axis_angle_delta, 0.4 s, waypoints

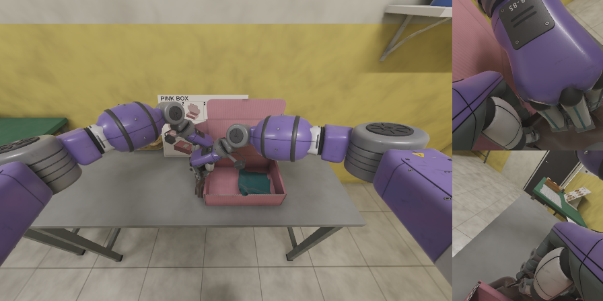R 461 92 129, -1 17 -99, -1 99 17, 0, tips 13 37 124, 22 49 125, 4 50 127, -13 48 122. L 542 93 128, -3 15 -99, -18 97 15, 0, tips 17 -37 124, 21 -50 126, 4 -46 125, -12 -47 122. Base. Head 0 45. Camera 138 0 581, 71 0 -71, 0 -100 0

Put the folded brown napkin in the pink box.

right position: 0.0 -9.1 -5.9; rotation: 1.00 -0.02 -0.01 8.0; thumb: 0.8 4.1 -2.2; index: -0.4 -2.4 -1.3; middle: 0.1 -1.5 -0.8; ring: 0.0 0.0 0.0
left position: 0.0 -9.0 -5.8; rotation: 0.99 0.16 0.00 8.1; thumb: 0.4 -3.9 -2.1; index: -0.3 2.7 -1.4; middle: 0.1 1.1 -0.6; ring: 0.0 0.0 0.0
base: 0.0 0.0 0.0
head: -0.1 0.0
